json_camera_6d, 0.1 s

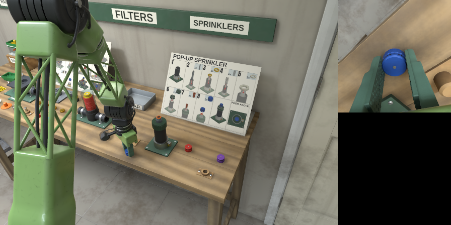R -167 171 1113, 6 80 60, -60 -46 66, 29. Base. Camera 799, -6 -80 -60
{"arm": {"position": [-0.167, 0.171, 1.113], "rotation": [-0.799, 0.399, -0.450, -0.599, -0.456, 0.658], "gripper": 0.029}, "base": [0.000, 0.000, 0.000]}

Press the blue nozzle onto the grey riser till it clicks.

{"arm": {"position": [-0.167, 0.171, 1.113], "rotation": [-0.799, 0.399, -0.450, -0.599, -0.456, 0.658], "gripper": 0.019}, "base": [0.000, 0.000, 0.000]}
